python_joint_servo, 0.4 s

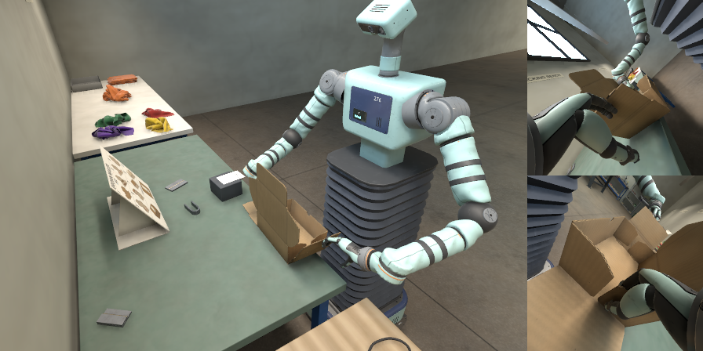R joints 25 25 -28 79 90 -83 -41, 427 -125 803, 0 0 -100, 7 100 0, 0, tips 13 36 104, 17 45 105, 3 45 105. L joints 8 42 -15 85 137 -75 -69, 393 230 877, 14 -54 -83, -21 80 -56, 66, tips 13 0 105, 18 -78 105, 4 -79 105. Torso joints 338. Base. Camera 907 751 1576, -41 -77 -50, -87 49 -4
right.servo_j([0.442, 0.431, -0.494, 1.378, 1.564, -1.456, -0.719])
right.gripper.move(0.000)
right.move_thumb(0.013, 0.036, 0.104)
right.move_index(0.017, 0.045, 0.105)
right.move_middle(0.003, 0.045, 0.105)
left.servo_j([0.139, 0.739, -0.267, 1.488, 2.387, -1.307, -1.212])
left.gripper.move(0.066)
left.move_thumb(0.013, 0.000, 0.105)
left.move_index(0.018, -0.078, 0.105)
left.move_middle(0.004, -0.079, 0.105)
torso.move(0.338)
base.move(0.000, 0.000, 0.000)

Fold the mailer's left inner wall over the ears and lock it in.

right.servo_j([0.442, 0.424, -0.494, 1.357, 1.561, -1.451, -0.731])
right.move_thumb(0.020, 0.063, 0.089)
right.move_index(0.016, 0.026, 0.096)
right.move_middle(0.004, 0.038, 0.103)
left.servo_j([0.318, 0.771, -0.451, 1.649, 2.191, -1.265, -0.949])
left.move_index(0.018, -0.079, 0.105)
left.move_middle(0.003, -0.079, 0.105)
